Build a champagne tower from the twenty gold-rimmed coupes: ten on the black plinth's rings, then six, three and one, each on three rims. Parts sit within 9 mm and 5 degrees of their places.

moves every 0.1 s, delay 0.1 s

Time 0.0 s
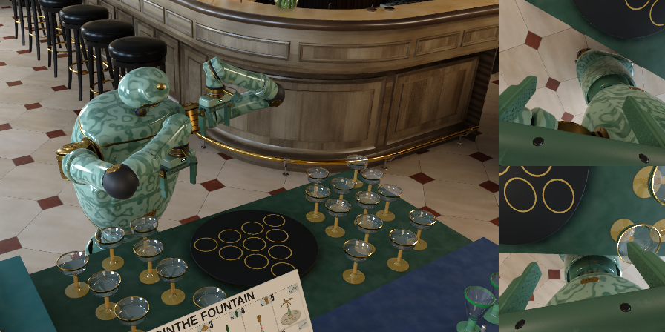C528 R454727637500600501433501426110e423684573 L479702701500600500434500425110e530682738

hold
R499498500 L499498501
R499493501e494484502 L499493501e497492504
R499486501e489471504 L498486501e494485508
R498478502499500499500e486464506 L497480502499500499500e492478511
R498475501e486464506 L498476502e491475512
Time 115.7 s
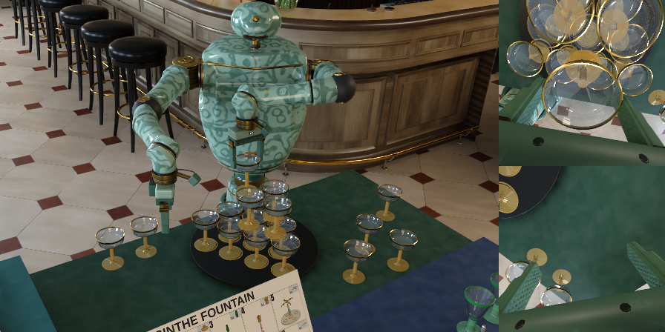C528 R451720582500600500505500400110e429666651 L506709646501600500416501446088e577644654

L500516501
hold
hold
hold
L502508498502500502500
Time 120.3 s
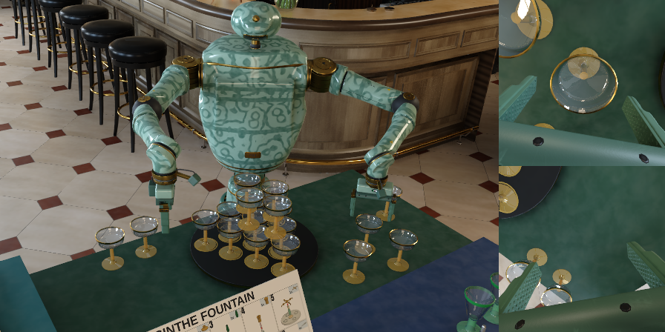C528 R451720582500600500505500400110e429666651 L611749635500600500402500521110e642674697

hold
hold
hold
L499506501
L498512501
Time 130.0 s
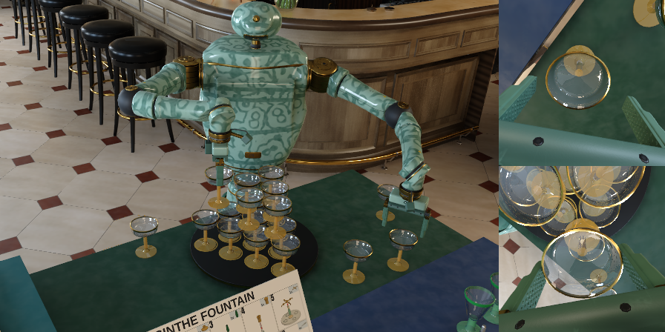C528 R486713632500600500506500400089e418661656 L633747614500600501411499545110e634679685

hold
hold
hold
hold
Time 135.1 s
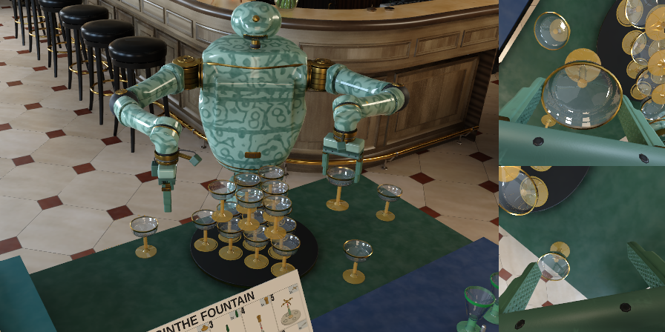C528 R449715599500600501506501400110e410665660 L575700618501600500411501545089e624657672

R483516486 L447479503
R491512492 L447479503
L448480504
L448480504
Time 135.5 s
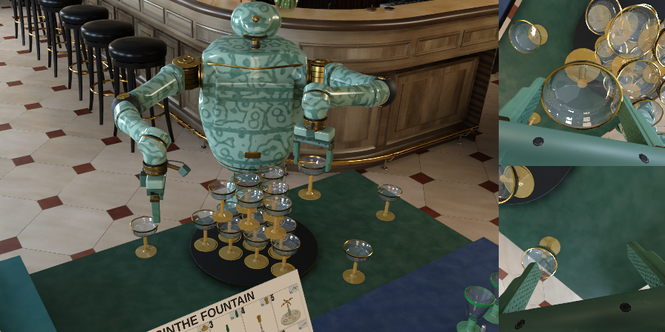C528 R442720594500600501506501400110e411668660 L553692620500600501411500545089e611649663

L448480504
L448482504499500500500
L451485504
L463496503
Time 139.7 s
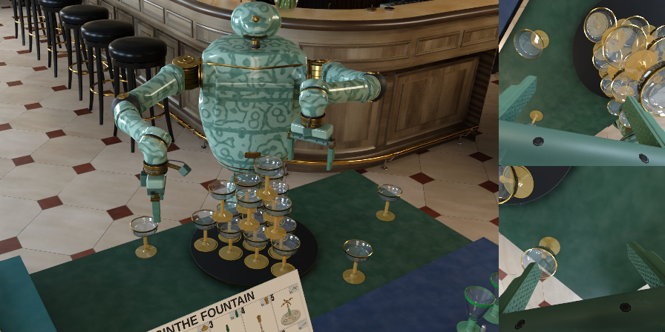C528 R443720594500600500506500400110e411668660 L555687611501600504411499545110e603645660

L550511484
L549514485499500500500
L546521486
L542528487499500500500
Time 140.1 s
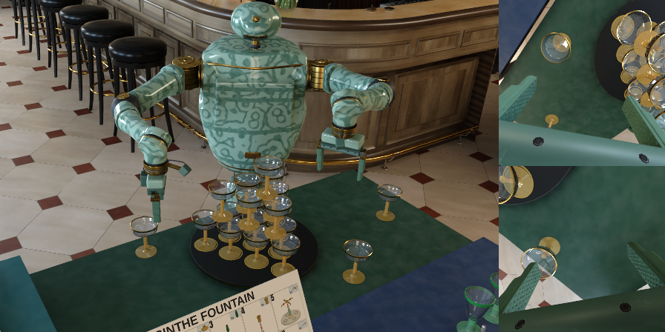C528 R443720594500600500506500400110e411668660 L576691604500600503411499546110e611651663

L535537489
L527543491499500500500
L516548495
L507551498498500500500
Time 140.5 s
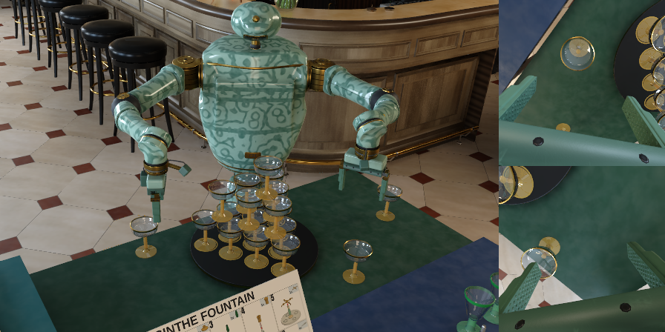C528 R443720594500600500506500400110e411668660 L592706598500600503411499545110e615661665

L502553500
L500554500
L498554500499501501500
L498552500
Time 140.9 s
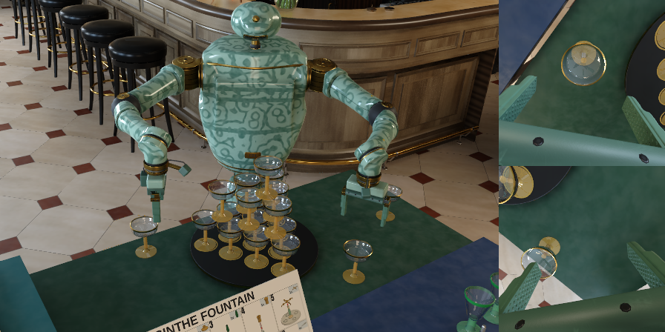C528 R443720594500600500506500400110e411668660 L594728598500600501411500545110e615673666

L498545501
L498535501
L498519500
L499507500499500500500
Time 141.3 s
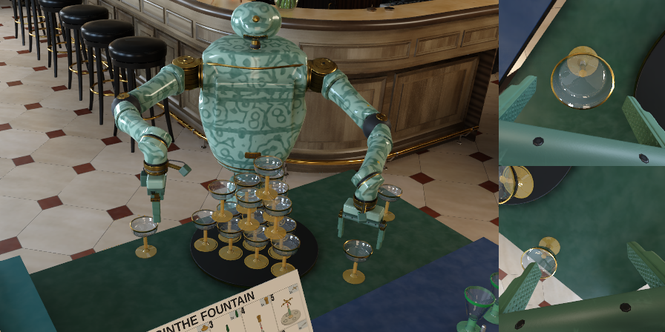C528 R443720594500600500506500400110e411668660 L594747597500600501411499546110e612682666

hold
hold
hold
hold
L499499500
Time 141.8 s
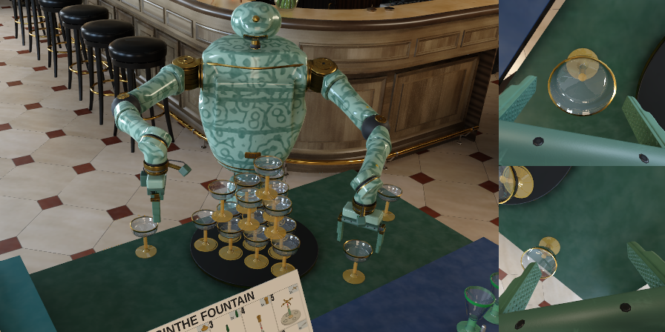C528 R443720594500600500506500400110e411668660 L594749597500600500411500546110e611683666

hold
hold
L499499501
hold
hold
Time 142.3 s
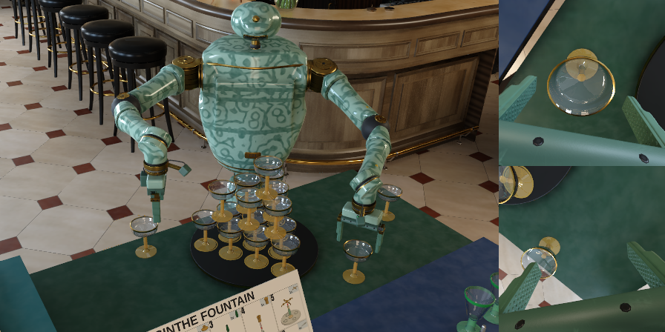C528 R443720594500600500506500400110e411668660 L594749597500600500411500546110e611683666

L501505502
L501511503
L501514502
L500513501
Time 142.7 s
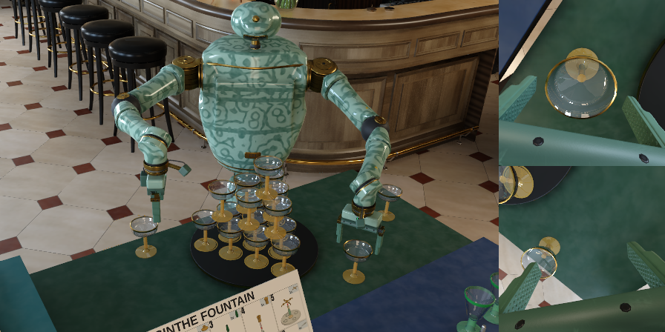C528 R443720594500600500506500400110e411668660 L594752598500600500411500546110e611684667

L500511501
L500508501
hold
hold
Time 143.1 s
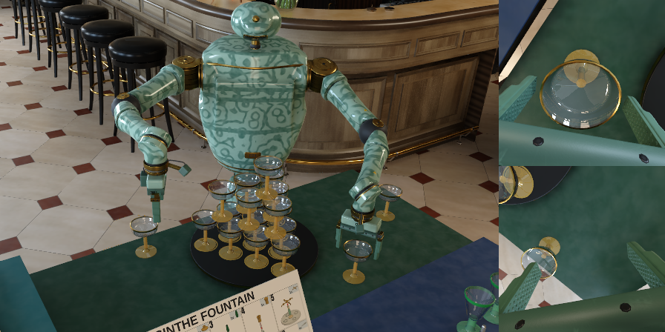C528 R443720594500600500506500400110e411668660 L594756598500600500411500546110e610686667

hold
L500500500500500500474
hold
hold
L500499501
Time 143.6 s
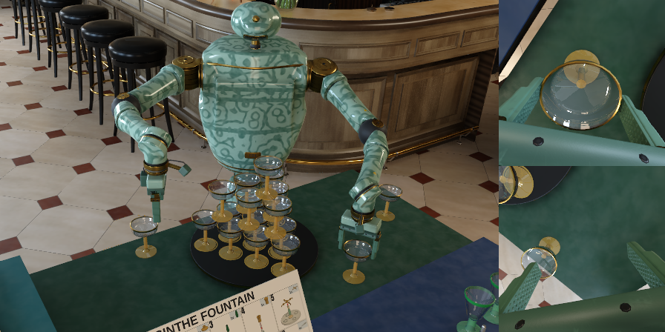C528 R443720594500600500506500400110e411668660 L594756598500600500411500546086e610687667

hold
hold
R495506509 L500491500
R490514518 L500482500
R486520526 L500470501
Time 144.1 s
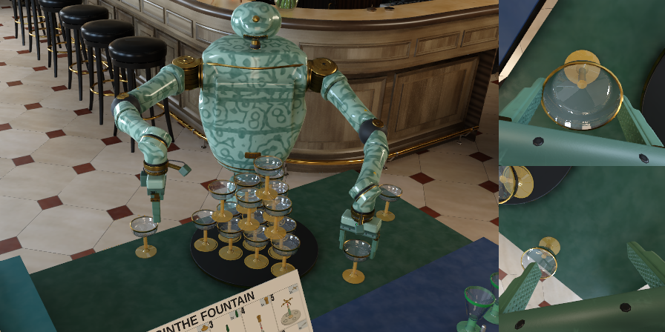C528 R442721595500600500506500400110e410668660 L594755598500600500411500546086e610686667

R484522529 L499461502
R484523530 L497452504
R484523529 L495447508e516472504
R484522529 L491447514
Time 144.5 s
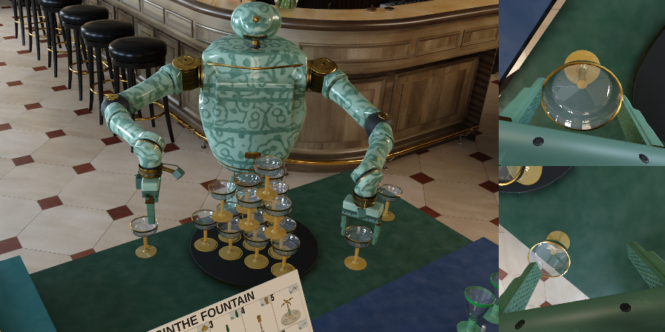C528 R436730606500600500506500400110e399673669 L593740599500600500411500546086e615680667

R484522529 L486448519500499500500
R484524529 L482453525
R485525527 L479456528500500500500
R489526521 L475461531
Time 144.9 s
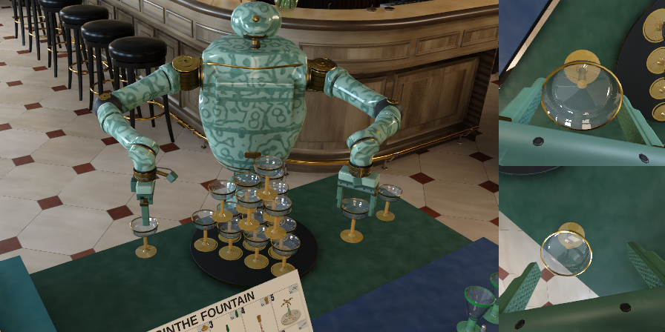C528 R429740618500600500506500400110e391676679 L588719606500600499411500545087e622669670

R493526514 L471463532
R496517507 L468467533
L465470533
L462473533500500500500
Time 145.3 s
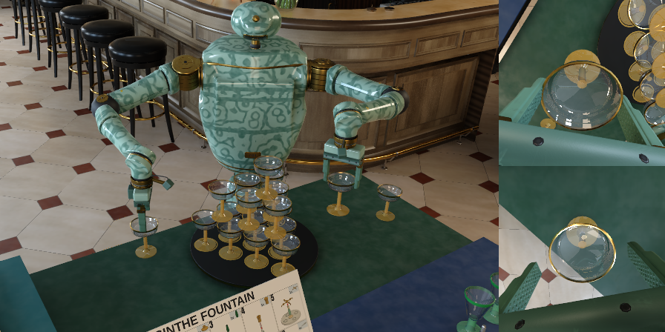C528 R426750625500600500506500400110e388679684 L577704619500600499411500546086e625659672

L459475532
L457477530
L455477528
L453477525
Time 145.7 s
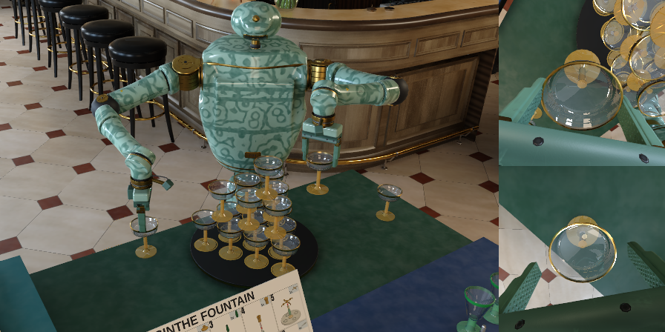C528 R426750625500600500506500400110e388679685 L560694633500600499411501546086e621650670

L452477523
L451478521e466479485
L450480518
L449485515
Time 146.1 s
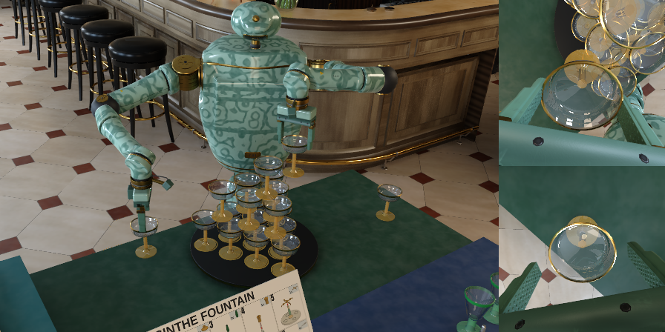C528 R426750624500600500506500400110e388679684 L541685642500600500411500546086e609639664

L452493513
L466505509499500501500
L481515505
L493513502
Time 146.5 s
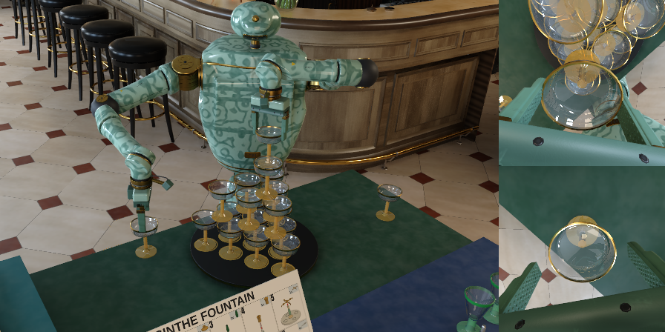C528 R426750625500600500506500400110e388679684 L522682648500600500411500546086e593634659

hold
hold
hold
R500505501 L500508497503500500500
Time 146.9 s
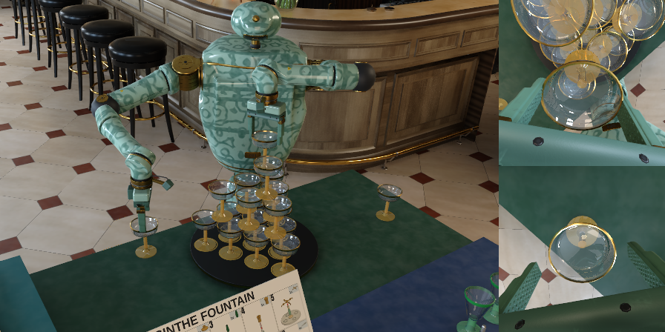C528 R426750624500600500506500400110e388679684 L521686648500600500411500546086e592636658

R499511501 L501516495505500500500
R499514500 L500520496504500500500e498520494
R499513500 L500518499
R500511501 L500513501
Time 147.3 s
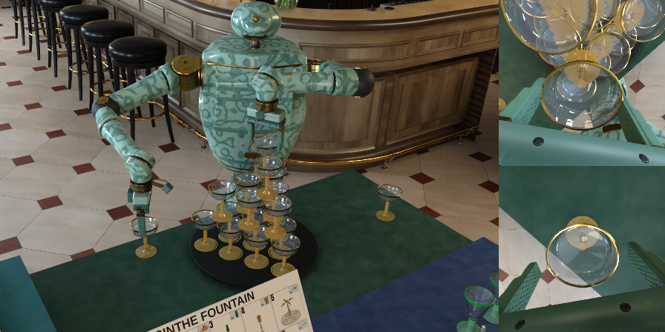C528 R425754624500600500505500400110e389680684 L521691646500600505411498546086e591641657

R500507501 L500507501
R500504501
L500500501
hold
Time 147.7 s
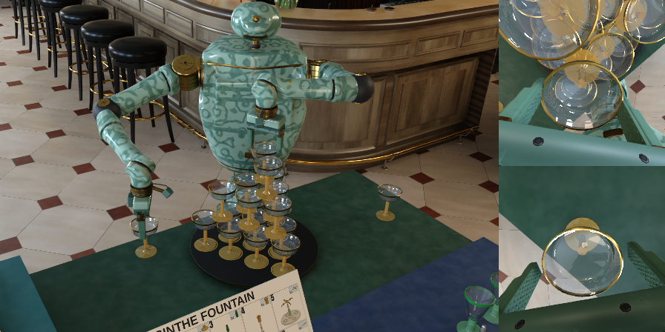C528 R425757625500600500506500400110e389682684 L521696646500600505411498546086e591644656

R500499500500501500474 L501500501500500500523
hold
hold
hold
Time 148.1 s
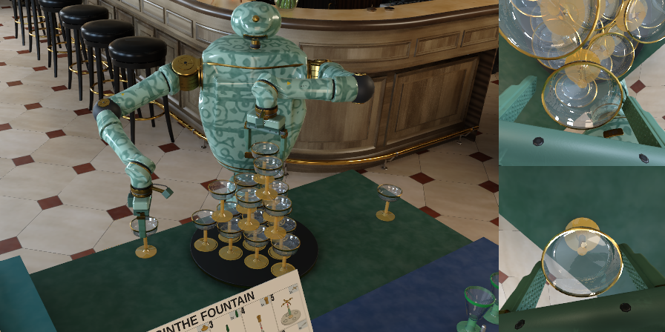C528 R425757624500600500505500400089e389682684 L521696647500600505411498546109e592644656

hold
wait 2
R500492501 L500491500
R500482501 L500482501
R500470501 L503471502
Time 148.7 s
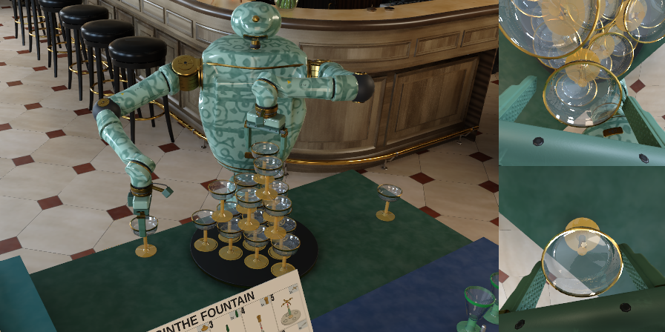C528 R425755625500600500505500400089e389681684 L521693646500600505411498546109e592644656

R501461501 L509466504
R501457500 L525474509
R501457500 L540488515e539495516
R502457500 L549504518e545506518
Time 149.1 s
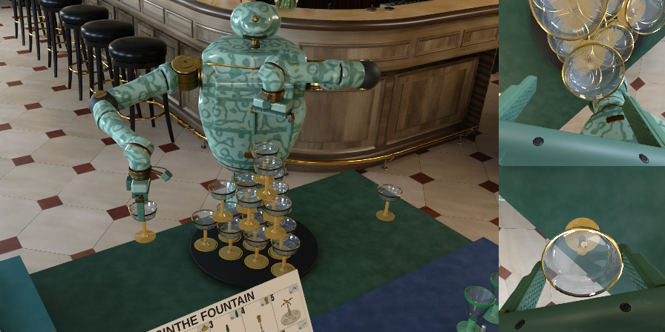C528 R425740625500600500505500400089e387676685 L527682649500600504411498546109e596635660

R505457501 L550515518e548515520
R508458501 L549522518500500499500e547520523
R512459501 L549523518e546522526
R517461502 L549523519
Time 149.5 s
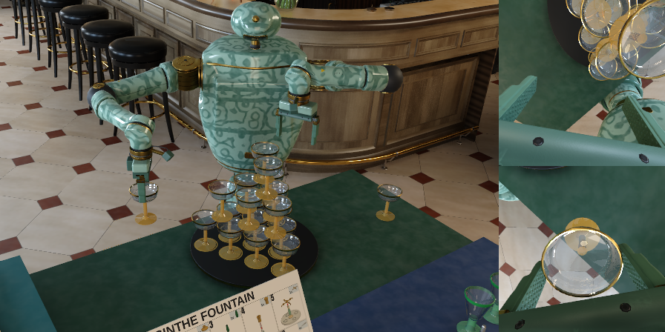C528 R428722625500600500505500400089e386669685 L548689656500600503411498546109e616640668

R521464503 L549524519500500500500
R524466503 L549524518
R528468504 L548523518
R531471504 L548523519500500499500
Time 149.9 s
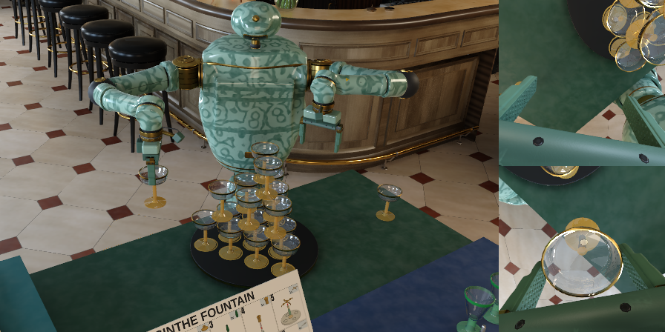C528 R437708626500600500505500400089e388663681 L568699663499600503411498546109e634650683

R534475504 L549523519
R536478504 L549523518
R537480505 L548523518
R537482505 L548523519
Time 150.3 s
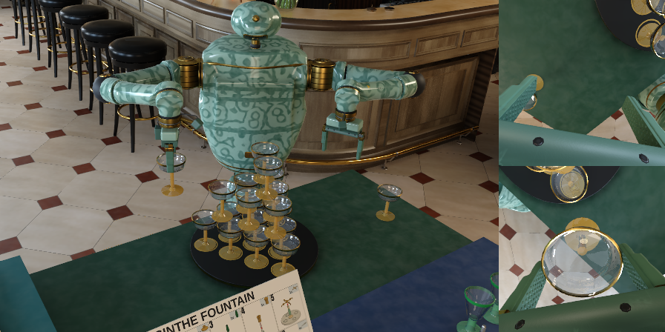C528 R451698627500600500505500400089e394657673 L588708669499600502411499545109e647658706

R538484505 L548523519
R539486505 L548523518500500500500
R540487505 L548523518
R540487505 L548523518
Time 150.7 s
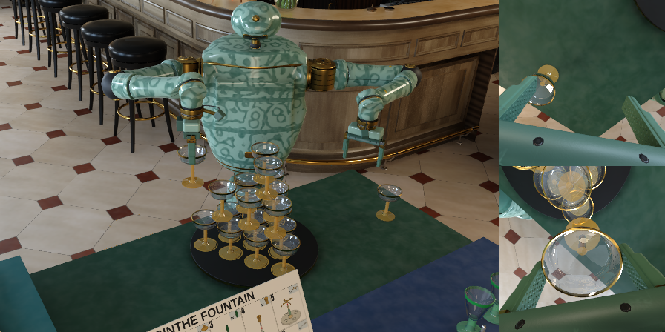C528 R467692629500600500505500400089e404650665 L609718676499600502411499546109e651660731

R539487505499500500500 L547524518e494502543
R539487505 L544527517499500500500
R539487505 L541531516
R540487504 L536538514
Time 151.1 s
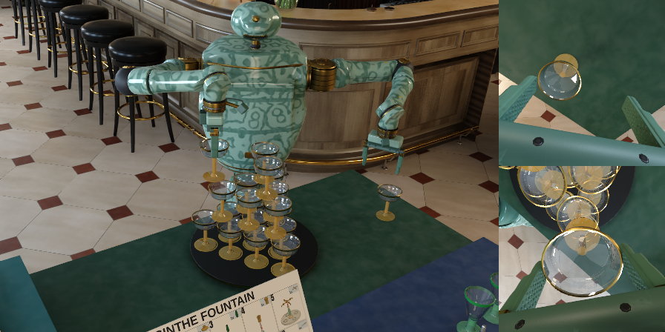C528 R484686631500600500505500400089e416645658 L628729683499600501411499546109e649660749

R538490504 L529542511
R530500504 L518539507e501505498
R520509503 L508532504e502506494
R510509502 L502518501
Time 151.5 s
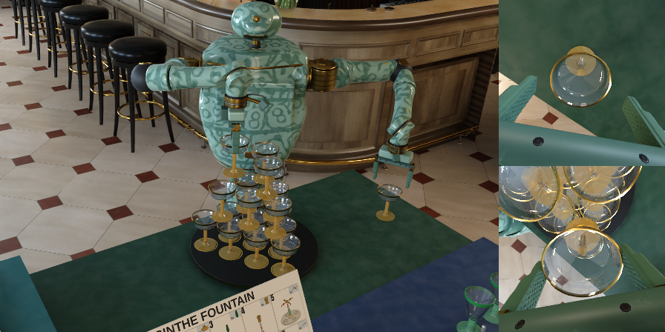C528 R499685632500600500505500400089e429640654 L639746687500600501411499545109e648661752

R503503501 L500506500
hold
hold
hold
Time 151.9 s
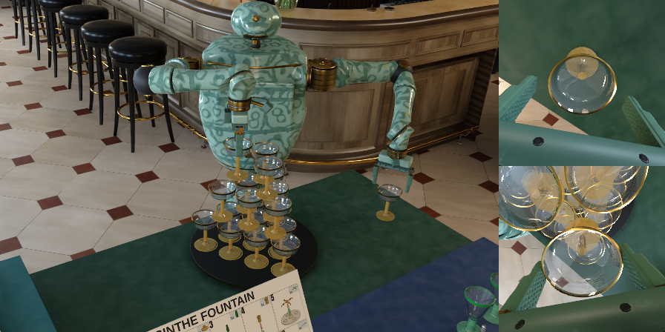C528 R500686633500600500505500400089e431641653 L639749687500600500411500545109e648662751

R503509501e502511497 L499505500
R506518501501500500500e504518495 L498511500
R505522501e503516496 L499514500
R502518500e499513498 L500514500
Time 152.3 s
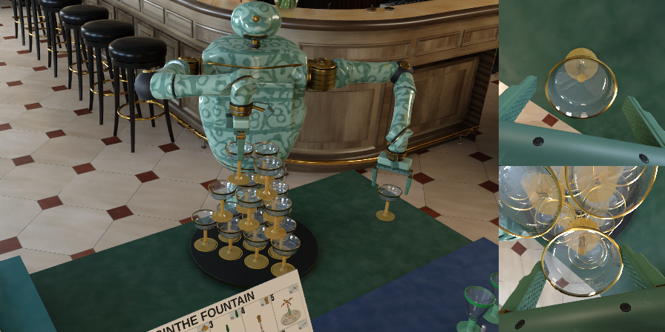C528 R502691633500600501505501400089e432645652 L639752687500600500411500545109e649662749

R500513501e498510499 L500511501
R500508501 L499507501
L499503500
L500501500
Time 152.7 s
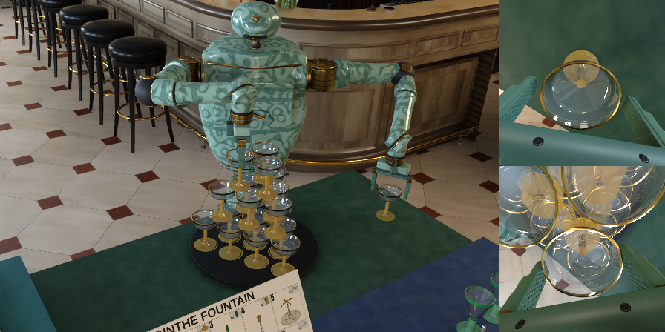C528 R502697633500600501505501400089e432649651 L639757687500600500411500545109e649662746

hold
R499500501500500499521 L500500501500500500474
hold
R500500500500500500500
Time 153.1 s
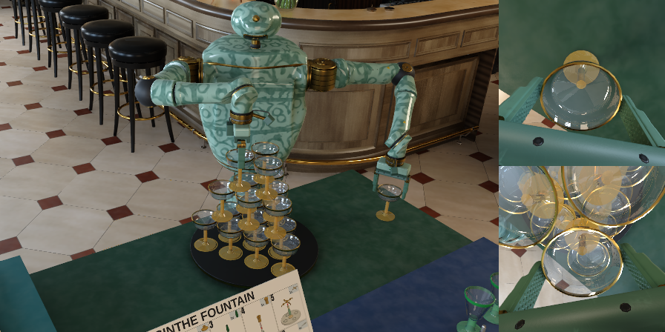C528 R502697633501600501505501400108e432650651 L639757687500600500411500545089e649662746

R500499500
hold
hold
hold
R500492501 L500492500
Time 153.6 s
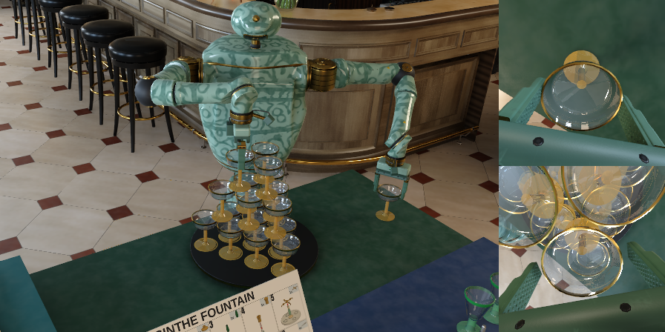C528 R502697633500600501505501400110e432650651 L639757687500600500411500545089e649662746

R499484500 L500482500
R496476498 L499470500
R491473495 L499461500
R483478489 L499452500e494497520
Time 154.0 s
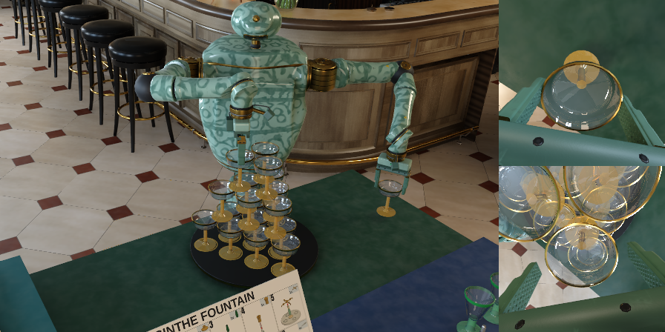C528 R502691632500600501505501400110e432646652 L639750687500600500411500545089e649661750

R476487485 L500445500500500500500e494496519
R472495482 L500442499e495495514
R471499482 L499442497e498491506
R472502481 L496444491e502492495
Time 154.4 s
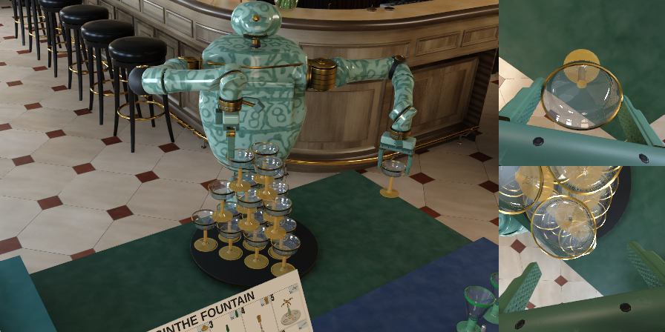C528 R493684627501600501505501400110e426643654 L639728687500600499411500545089e646659758

R472501481 L493445484e505491483
R472501481 L489449475500500499500e509494471
R471501481 L486454468
R471500481 L482459461
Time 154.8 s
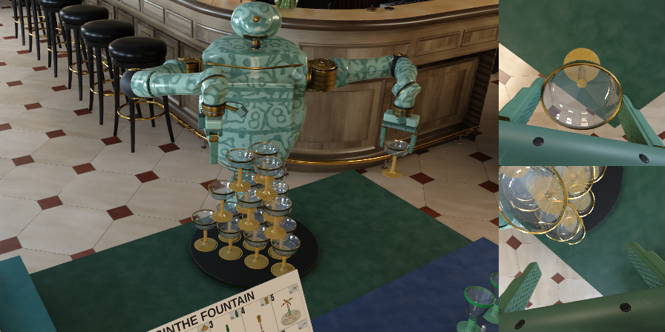C528 R481685619501600501505501400110e420646656 L636706682500600500411500545089e648656752

R471502481499500501500 L478465459
R472500481 L475469456
R472500481 L472472455499500500500
R471500481 L468476455
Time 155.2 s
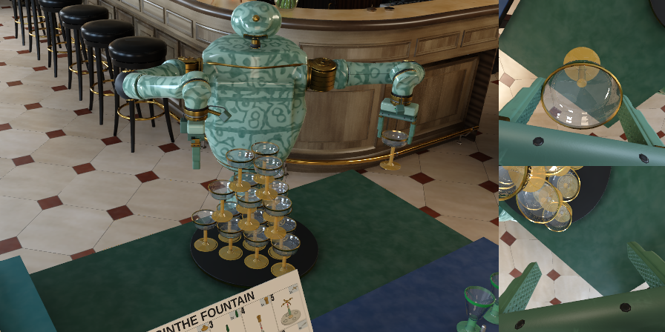C528 R469686611500600500505500400110e416648658 L627690665500600501411500545089e651657730

R471501481 L466479456e489494440
R472501482 L463481458e485482447
R472501482 L460482461e482476453
R471501482 L457484465499500499500e479475456
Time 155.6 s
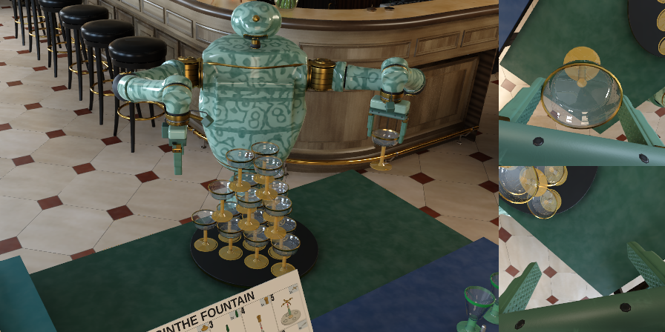C528 R457686603500600501505500400110e413650659 L613681647500600501411499545089e646655704

R472504482e499504501 L455485467e475473461
R476510484e501511497 L453485470e473473462
R482515488 L451484474e469477464
R490513494 L448485479e468482467
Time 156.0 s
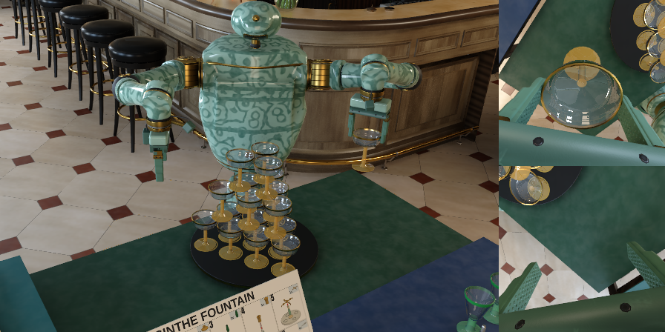C528 R445688596500600500505500400110e413652658 L594675633501600501411500546089e636644687

L446485483498500501500
L445485488
L444485492
L443486496
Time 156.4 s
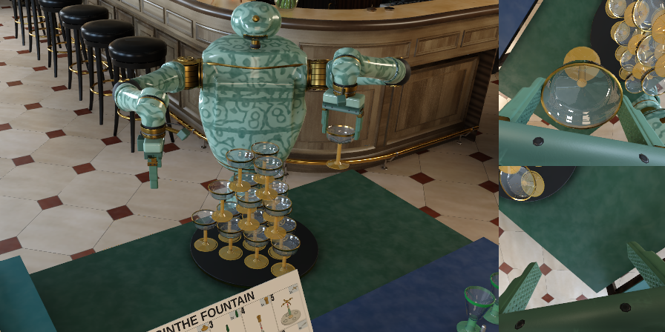C528 R443692594500600500505500400110e413655658 L572669626500600500411500545089e621636674

L442486499
L443487503
L443487506499500500500e459487487
L444488510
